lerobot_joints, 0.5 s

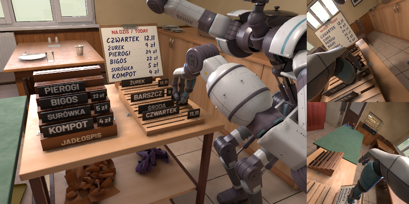R joints 148 44 -63 94 80 -107 46, 723 -221 511, 0 0 -100, 100 0 0, 119, tips 21 -14 152, 30 130 154, 6 130 155. L joints 84 48 -43 135 87 -72 -10, 512 37 76, 1 -15 -99, -11 98 -15, 10, tips 21 -43 153, 34 -73 155, 9 -73 154. Torso joints 299. Base. Camera 889 829 454, -28 -86 -42, -95 30 1
{"right_j1.pos": 147.8, "right_j2.pos": 44.2, "right_j3.pos": -63.1, "right_j4.pos": 94.1, "right_j5.pos": 80.5, "right_j6.pos": -107.1, "right_j7.pos": 46.0, "right_grip.pos": 100, "right_thumb_x.pos": 21.3, "right_thumb_y.pos": -13.6, "right_thumb_z.pos": 151.9, "right_index_x.pos": 30.0, "right_index_y.pos": 129.6, "right_index_z.pos": 153.6, "right_middle_x.pos": 5.7, "right_middle_y.pos": 130.3, "right_middle_z.pos": 154.5, "left_j1.pos": 83.9, "left_j2.pos": 48.4, "left_j3.pos": -43.3, "left_j4.pos": 134.7, "left_j5.pos": 87.3, "left_j6.pos": -72.4, "left_j7.pos": -9.9, "left_grip.pos": 8, "left_thumb_x.pos": 21.3, "left_thumb_y.pos": -42.8, "left_thumb_z.pos": 153.4, "left_index_x.pos": 34.1, "left_index_y.pos": -73.0, "left_index_z.pos": 155.1, "left_middle_x.pos": 9.0, "left_middle_y.pos": -73.3, "left_middle_z.pos": 154.5, "t1.pos": 299.3, "forward.pos": 0.0, "left.pos": 0.0, "turn_left.pos": 0.0}

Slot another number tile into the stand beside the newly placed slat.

{"right_j1.pos": 147.8, "right_j2.pos": 44.2, "right_j3.pos": -63.1, "right_j4.pos": 94.1, "right_j5.pos": 80.5, "right_j6.pos": -107.1, "right_j7.pos": 46.0, "right_grip.pos": 100, "right_thumb_x.pos": 21.2, "right_thumb_y.pos": -13.5, "right_thumb_z.pos": 151.9, "right_index_x.pos": 30.0, "right_index_y.pos": 129.5, "right_index_z.pos": 153.6, "right_middle_x.pos": 5.7, "right_middle_y.pos": 130.2, "right_middle_z.pos": 154.5, "left_j1.pos": 83.5, "left_j2.pos": 48.5, "left_j3.pos": -43.4, "left_j4.pos": 134.6, "left_j5.pos": 87.0, "left_j6.pos": -72.1, "left_j7.pos": -10.3, "left_grip.pos": 0, "left_thumb_x.pos": 21.3, "left_thumb_y.pos": -50.9, "left_thumb_z.pos": 151.9, "left_index_x.pos": 33.6, "left_index_y.pos": -64.0, "left_index_z.pos": 153.9, "left_middle_x.pos": 9.1, "left_middle_y.pos": -67.1, "left_middle_z.pos": 153.8, "t1.pos": 299.3, "forward.pos": 0.0, "left.pos": 0.0, "turn_left.pos": 0.0}
